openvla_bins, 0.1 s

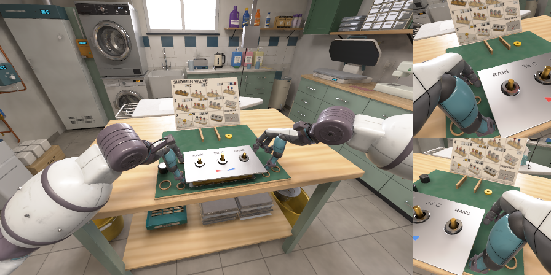R 211 77 597, -42 80 43, -17 -53 83, 53, tips 20 8 153, 21 109 154, 9 54 91. L -92 110 558, 42 72 55, 16 54 -83, 53, tips 21 -8 153, 21 -108 154, 9 -54 92. Base. Head -10 33. Camera 479, 0 -84 -55

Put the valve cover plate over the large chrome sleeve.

130 125 127 129 131 123 125 128 128 128 128 128 128 128 128 128 125 126 126 127 124 132 125 128 128 128 128 128 128 128 128 128 128 128 128 128 128
